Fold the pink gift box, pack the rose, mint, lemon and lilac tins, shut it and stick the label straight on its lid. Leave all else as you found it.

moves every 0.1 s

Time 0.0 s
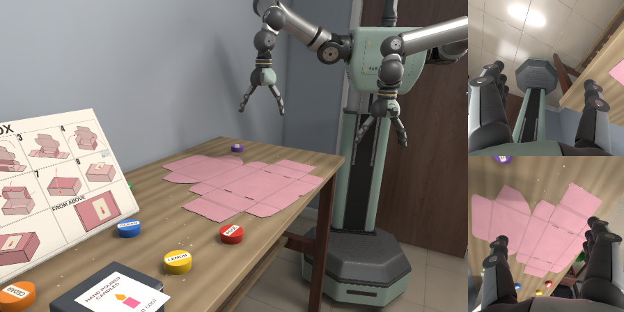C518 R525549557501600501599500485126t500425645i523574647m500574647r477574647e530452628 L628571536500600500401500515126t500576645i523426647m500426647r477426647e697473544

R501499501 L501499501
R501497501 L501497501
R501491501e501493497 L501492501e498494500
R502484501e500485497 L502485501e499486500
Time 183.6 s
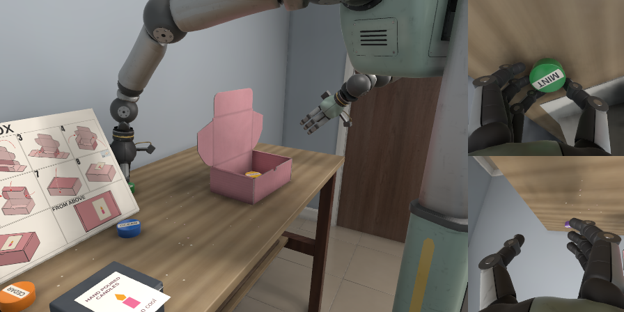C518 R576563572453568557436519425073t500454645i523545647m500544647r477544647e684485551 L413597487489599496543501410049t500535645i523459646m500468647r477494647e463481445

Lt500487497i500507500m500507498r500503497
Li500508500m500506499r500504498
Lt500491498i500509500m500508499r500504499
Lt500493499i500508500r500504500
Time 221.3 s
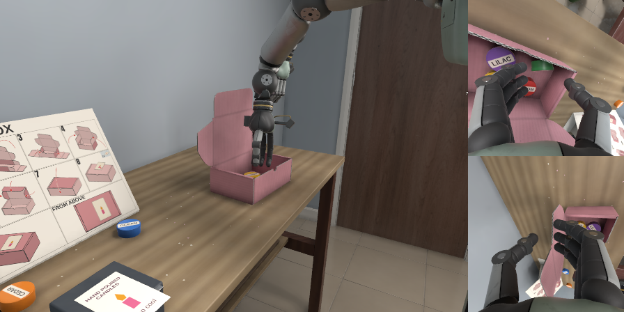C518 R524537546462592513572538442025t500478645i523521646m500521646r477521646e606435572 L517575488493595470475469408061t500540645i523461646m500462646r477461646e542468451

hold
hold
hold
L501499499
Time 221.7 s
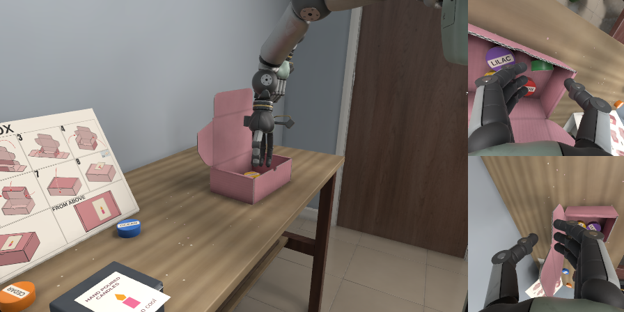C518 R524536545462592513572538442025t500478645i523521646m500521646r477521646e606435572 L517575488493595470475469408061t500540645i523461646m500462646r477461646e542468451

L501500499
L500503498500500499500
L500504498
L500504498500501499500
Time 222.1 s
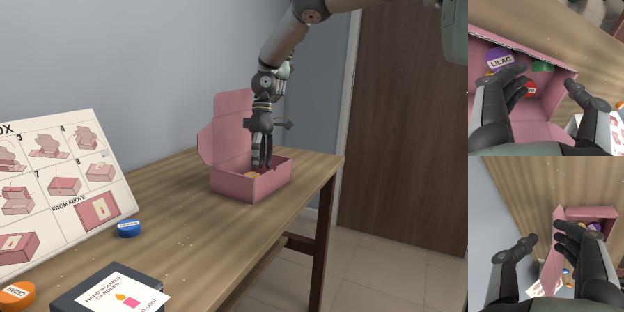C518 R524537545462592513572538442025t500478645i523521646m500521646r477521646e606435572 L516577488494595470474469408061t500540645i523461646m500462646r477461646e543469451

L499505498
L500505498500500499500
L500505498
L500505498
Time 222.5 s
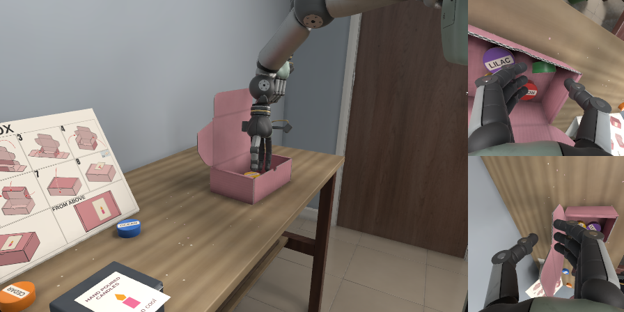C518 R524537545462592513572538442025t500478645i523521646m500521646r477521646e606435572 L516579488495595470474469409061t500540645i523461646m500462646r477461646e544472452

L500504498501501499500
L500504497
L500505497
L501505498
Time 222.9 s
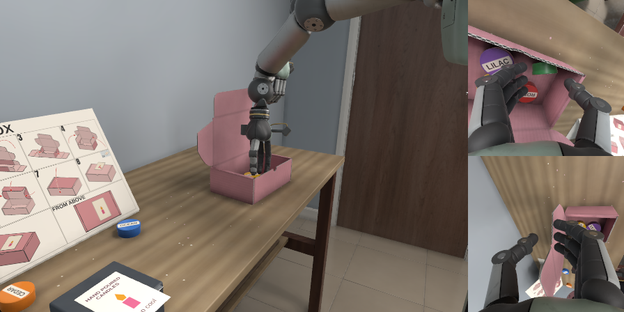C518 R524537545462592513572538442025t500478645i523521646m500521646r477521646e606435572 L515582488496595470472470409061t500540645i523461646m500462646r477461646e545473452

L501505498
L501504497500500500500
L501504496
L501505496
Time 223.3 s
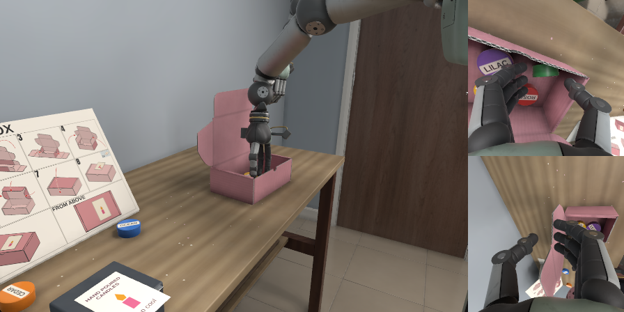C518 R524537546462592513572538442025t500478645i523521646m500521646r477521646e606435572 L515584488496595470472470409061t500540645i523461646m500462646r477461646e546475453

L501505496
L501504496
L501504497
L500504497
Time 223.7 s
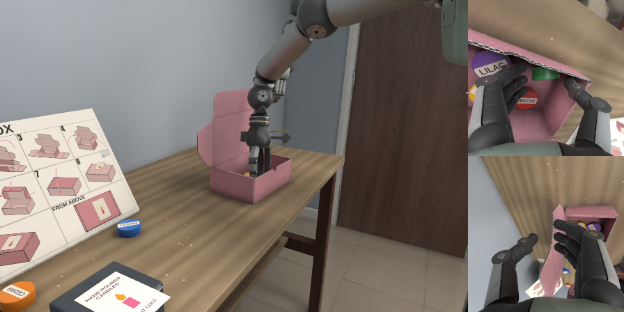C518 R524537545462592513572538442025t500478645i523521646m500521646r477521646e606435572 L515586487496595470472470409061t500540645i523461646m500462646r477461646e546477453

L501505497
L502505496
L502504496
L501504496
